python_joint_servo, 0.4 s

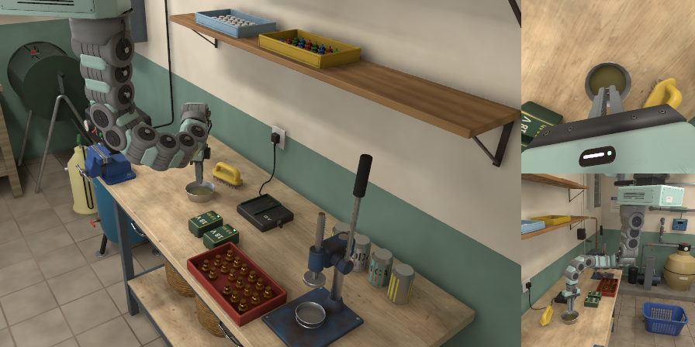R joints -67 1 30 31 66 -35 97, 297 335 968, -1 9 -100, -1 100 9, 9. Torso joints 506. Base. Camera 613 -1280 1906, -4 87 -49, 100 7 3
arm.servo_j([-1.163, 0.020, 0.523, 0.539, 1.149, -0.606, 1.686])
arm.gripper.move(0.009)
torso.move(0.506)
base.move(0.000, 0.000, 0.000)

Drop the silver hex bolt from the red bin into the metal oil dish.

arm.servo_j([-1.256, -0.002, 0.513, 0.509, 1.066, -0.568, 1.655])
arm.gripper.move(0.000)
